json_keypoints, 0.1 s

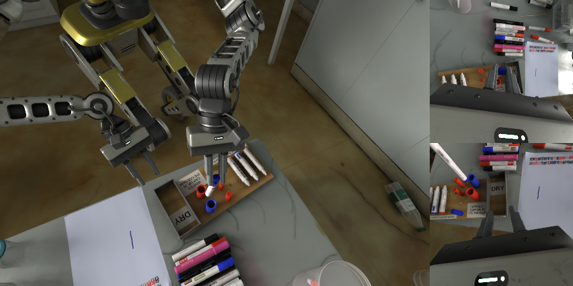R 371 -252 111, 67 -3 -74, -5 -100 0, 34. L 526 -163 203, 42 -36 -83, -53 -84 10, 16. Base. Camera 650 -323 670, -35 41 -85, 71 70 4
{"right": {"points": [290.8, -248.2, 200.4, 372.3, -225.3, 111.2, 369.5, -279.4, 111.2]}, "left": {"points": [475.5, -119.3, 303.5, 516.0, -177.7, 205.2, 535.1, -147.3, 201.7]}, "base": [0.0, 0.0, 0.000]}

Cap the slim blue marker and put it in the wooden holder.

{"right": {"points": [290.8, -248.0, 200.6, 372.3, -225.0, 111.4, 369.6, -279.1, 111.4]}, "left": {"points": [470.7, -130.9, 291.6, 525.2, -181.9, 197.1, 536.6, -164.9, 196.7]}, "base": [0.1, -0.1, 0.000]}
